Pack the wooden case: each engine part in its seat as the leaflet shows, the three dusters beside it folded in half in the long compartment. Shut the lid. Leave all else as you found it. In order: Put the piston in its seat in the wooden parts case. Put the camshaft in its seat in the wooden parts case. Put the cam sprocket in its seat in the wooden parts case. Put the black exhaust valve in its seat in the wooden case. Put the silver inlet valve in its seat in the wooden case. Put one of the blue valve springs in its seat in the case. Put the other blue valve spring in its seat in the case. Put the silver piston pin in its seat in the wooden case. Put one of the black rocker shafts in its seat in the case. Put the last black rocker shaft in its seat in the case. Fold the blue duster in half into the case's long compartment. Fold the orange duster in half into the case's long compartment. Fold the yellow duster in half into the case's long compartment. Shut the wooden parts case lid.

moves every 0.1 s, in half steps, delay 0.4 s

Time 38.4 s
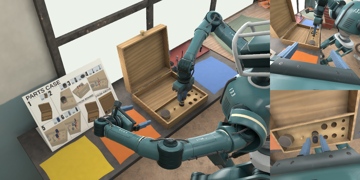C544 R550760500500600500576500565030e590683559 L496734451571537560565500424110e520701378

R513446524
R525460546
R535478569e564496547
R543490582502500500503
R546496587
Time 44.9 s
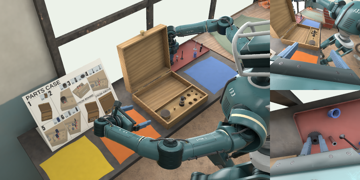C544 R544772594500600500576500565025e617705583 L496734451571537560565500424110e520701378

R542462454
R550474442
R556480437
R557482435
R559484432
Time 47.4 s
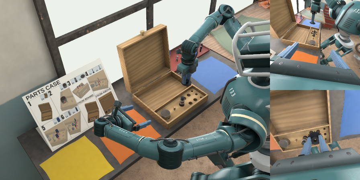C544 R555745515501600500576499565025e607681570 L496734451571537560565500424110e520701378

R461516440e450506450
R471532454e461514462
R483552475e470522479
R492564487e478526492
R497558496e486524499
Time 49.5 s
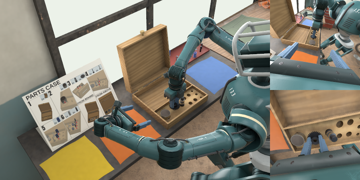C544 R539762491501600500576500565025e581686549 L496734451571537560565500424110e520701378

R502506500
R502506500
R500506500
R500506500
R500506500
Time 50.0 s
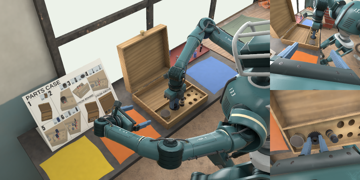C544 R539764491501600500576500565025e581686549 L496734451571537560565500424110e520701378

R500506500
R500506500
R500506500
R500508500
R500508500
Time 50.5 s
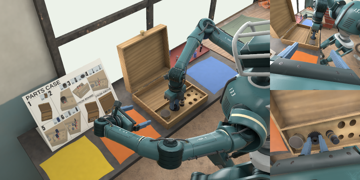C544 R539765491501600500576500565025e580687549 L496734451571537560565500424110e520701378

R500506500
R500506500
hold
R500504500
R500504500
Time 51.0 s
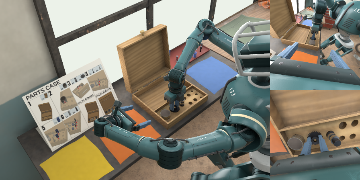C544 R539767491501600500576500565025e580688549 L496734451571537560565500424110e520701378

R500504500
R500504500
R500504500
R500504500
hold
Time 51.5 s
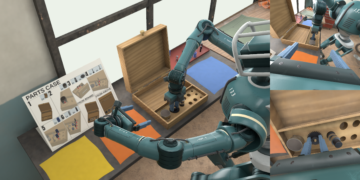C544 R539769491501600500576500565025e579689549 L496734451571537560565500424110e520701378

R500500500
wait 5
R500500500500500500510
R500500500500500500509
hold
hold
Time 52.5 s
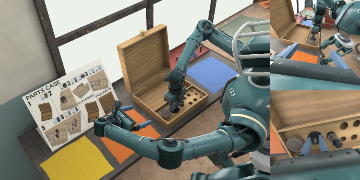C544 R539769491501600500576500565025e579689549 L496734451571537560565500424110e520701378

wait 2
R500490500
R500476500
R500454500
R500436502
R503428508
R509428517
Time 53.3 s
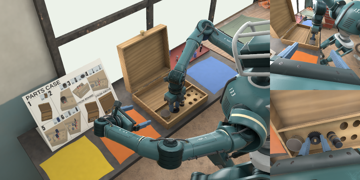C544 R539768491501600500576500565034e579689549 L496734451571537560565500424110e520701378

R523442535
R536462552500500500497e551480546
R545480569e561488558
R553490578500500500497e569498565
R554494582e573506566
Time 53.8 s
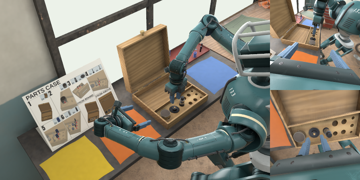C544 R540752492500600500576500565034e584682551 L496734450571537560565500424110e520701378

R554496582e578510561
R554496582e581514556
R556496581500500498497e585520552
R554494582e588522545
R553496580
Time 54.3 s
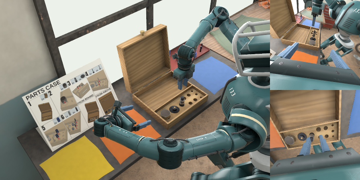C544 R552746510499600499576501565030e601680566 L496734451571537560565500424110e520701378

R554494582502500500500
R554494582502500500497
R548496583
R540498584
R522500587502504500500e558530508
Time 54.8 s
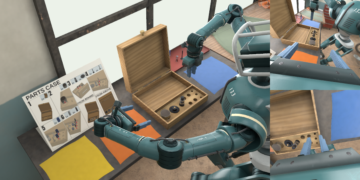C544 R567745531500600499576501565027e625686579 L496734451571537560565500424110e520701378

R504502589502506500500e537520503
R486506592502508498500e517514503
R476508594500508498500e502510502
R473508594500510500500
R473508594502510502500
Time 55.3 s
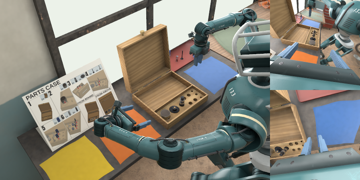C544 R578744553499600499577501564024e646697585 L496734451571537560565500424110e520701378

R473508594502508500500
R471508595502508500500
R470508593502508500500
R472510591502508500500
R476520578502508502500
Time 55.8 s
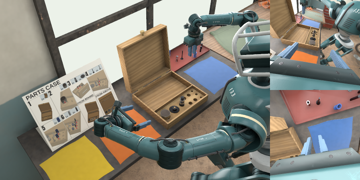C544 R573746578500600499582501558024e647700585 L496734451571537560565500424110e520701378

R480530559502506502500
R487538531e484504501
R494540509e494504501
R498528500
R500516500
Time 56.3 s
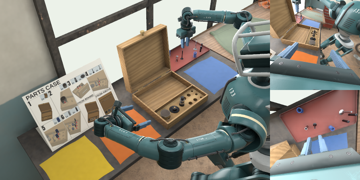C544 R567749602500600499585500552024e639700586 L496734451571537560565500424110e520701378

hold
hold
hold
hold
hold
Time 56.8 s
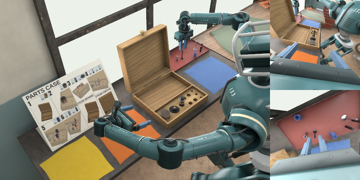C544 R565757606500600500586500551024e637701586 L496734451571537560565500424110e520701378

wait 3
R500504500
R500508500500500500496
R500514498
R500520498498500500494
R500526500
R500526500
R500520500
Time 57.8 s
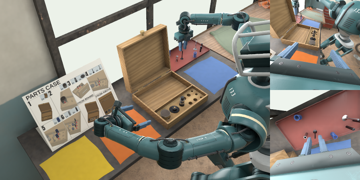C544 R565758606500600500586500551020e637701586 L496734451571537560565500424110e520701378

R500516500
R500510500
hold
R500500500
hold
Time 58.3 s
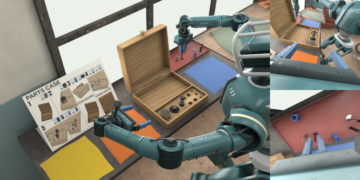C544 R565764605500600499586501551018e637703586 L496734451571537560565500424110e520701378

hold
R500500500500500500482
hold
hold
hold
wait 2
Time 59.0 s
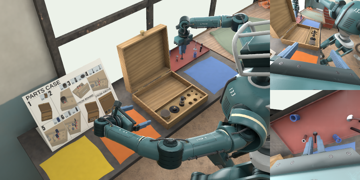C544 R565765605500600499586501551009e637704587 L496734451571537560565500424110e520701378

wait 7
R500492500
R500478500
R500458500
R500442498
R502436487
R506440475
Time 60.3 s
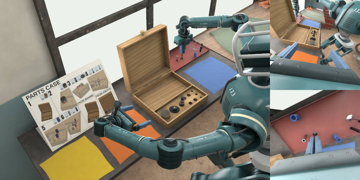C544 R565764605500600499586501551004e637704587 L496734451571537560565500424110e520701378

R510456453502498498500e515480495
R514474434500494498500
R518488419500492500500
R519494415500494500500
R519496413500494500500
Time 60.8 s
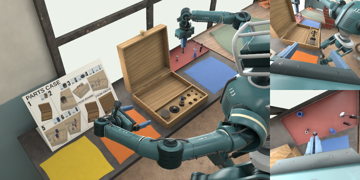C544 R566751603500600499586501551004e638700586 L496734451571537560565500424110e520701378

R516496412498492500500
R518498411498492498500
R518496411498494498500e502488498
R518496411500494500500
R518496411500492500500
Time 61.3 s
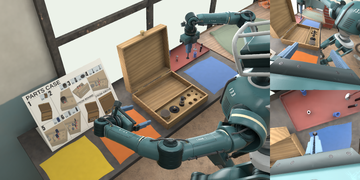C544 R570747580500600501583500556004e644699585 L496734451571537560565500424110e520701378

R517498414500492500500
R515498414498494500500
R507498413498494500500e466470490
R496498413
R484500413500498498500
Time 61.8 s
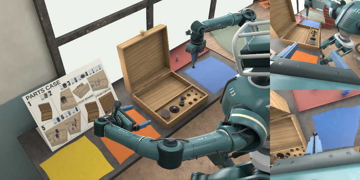C544 R575746557500600501579499562004e644696585 L496734451571537560565500424110e520701379

R476502415
R472504416e421464470
R470504416e424464465
R468504416e421468457
R468502416e422472453
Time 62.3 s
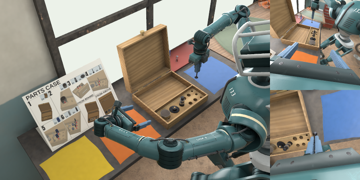C544 R574745534501600501576499564004e633689582 L496734451571537560565500424110e520701378

R468504416e426478450
R472510422e432484449
R480528445e446496463
R486544468
R496548487
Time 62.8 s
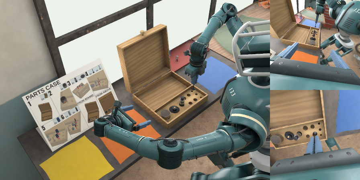C544 R567746514501600501577499564004e611680572 L496734451571537560565500424110e520701379

R499542496
R500526500
R500512500
R500504500
hold
